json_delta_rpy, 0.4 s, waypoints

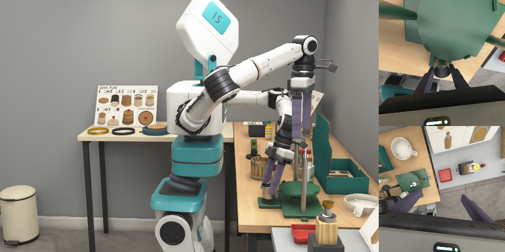R 410 -331 351, 0 -1 -100, -30 -95 1, 128. L 319 -105 66, -27 -13 -95, 45 -89 -1, 51. Base. Camera 277 -1752 679, -15 96 -22, 99 15 -1

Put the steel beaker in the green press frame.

{"right": {"position": {"x": -0.2, "y": 0.1, "z": 0.1}, "rotation": {"roll": 0.1, "pitch": 0.0, "yaw": 0.0}}, "left": {"position": {"x": 1.9, "y": -0.1, "z": -0.6}, "rotation": {"roll": 0.1, "pitch": -0.5, "yaw": -0.1}, "grip": 0.32}}
